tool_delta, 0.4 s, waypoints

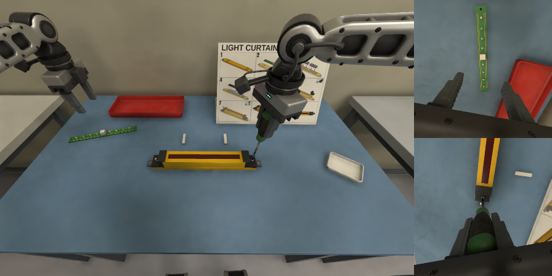R 152 298 295, 0 100 0, -35 0 94, 29. L -401 319 437, 0 100 0, 0 0 100, 63. Base. Head -2 49. Camera 471, 0 75 66, 100 0 0

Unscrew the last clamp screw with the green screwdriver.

R502501501501500393490 L500500500 B500500500
